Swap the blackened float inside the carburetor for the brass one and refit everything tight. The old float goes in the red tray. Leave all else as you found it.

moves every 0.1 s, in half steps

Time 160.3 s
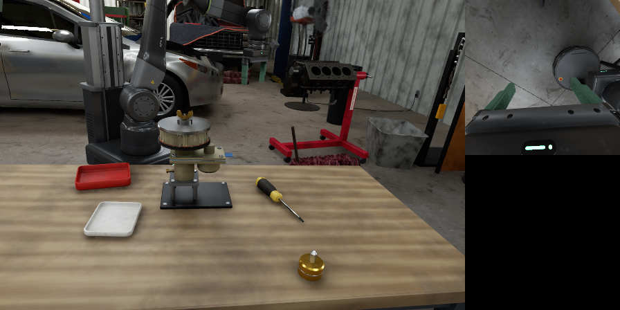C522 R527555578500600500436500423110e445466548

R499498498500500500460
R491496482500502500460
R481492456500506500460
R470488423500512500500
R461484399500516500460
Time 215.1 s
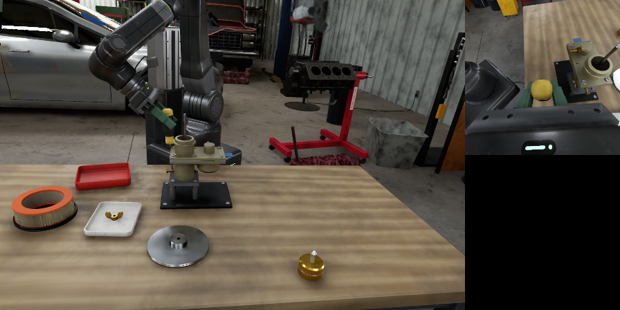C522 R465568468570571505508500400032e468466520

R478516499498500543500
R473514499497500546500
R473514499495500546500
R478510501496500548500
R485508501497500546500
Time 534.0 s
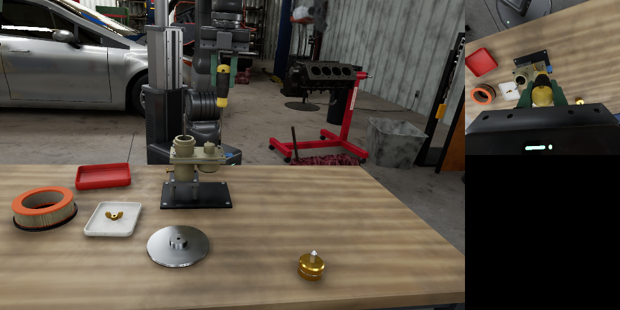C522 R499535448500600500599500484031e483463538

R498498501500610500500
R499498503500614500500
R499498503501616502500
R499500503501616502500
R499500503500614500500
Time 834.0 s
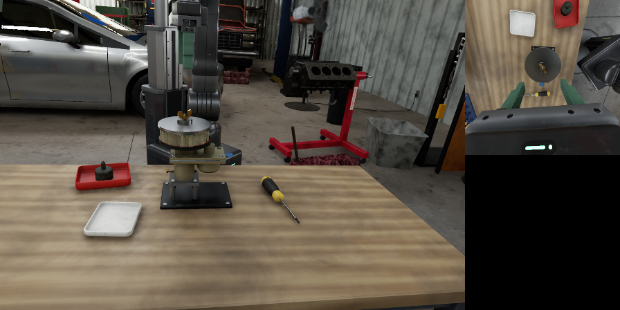C522 R477523439500600499473501596069e482464531

done
